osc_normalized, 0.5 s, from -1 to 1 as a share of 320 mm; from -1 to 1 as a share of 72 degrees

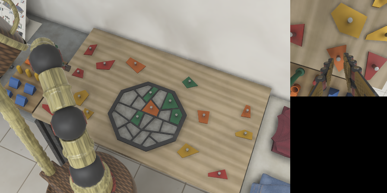R 341 520 57, 0 0 -100, -83 -55 0, 25. Base. Camera -194 -434 1550, 42 32 -85, 59 -81 -1

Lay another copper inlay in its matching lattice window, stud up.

[0.003, 0.002, -0.085, 0.000, 0.000, 0.000, 1.00, 0.000, 0.000, 0.000]
